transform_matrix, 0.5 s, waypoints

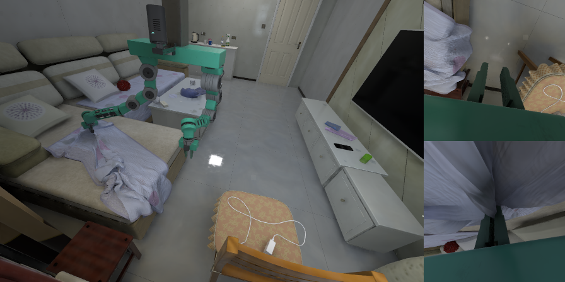R 186 -829 444, -23 -57 -79, 92 -38 0, 4. L 360 223 619, 1 0 -100, -3 100 0, 26. Base. Camera 1012 506 1334, -76 -16 -63, -28 96 9
right matrix: 0.303 0.925 -0.230 0.186 0.731 -0.381 -0.567 -0.829 -0.611 0.004 -0.791 0.444; gripper: 0.004
left matrix: -0.999 -0.031 0.014 0.360 -0.031 1.000 0.001 0.223 -0.014 0.000 -1.000 0.619; gripper: 0.026
base: 0.000 0.000 0.000

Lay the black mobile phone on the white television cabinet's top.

right matrix: 0.302 0.924 -0.235 0.168 0.724 -0.383 -0.574 -0.862 -0.620 0.004 -0.784 0.446; gripper: 0.000
left matrix: -0.999 -0.030 0.022 0.360 -0.030 1.000 0.000 0.221 -0.022 -0.001 -1.000 0.619
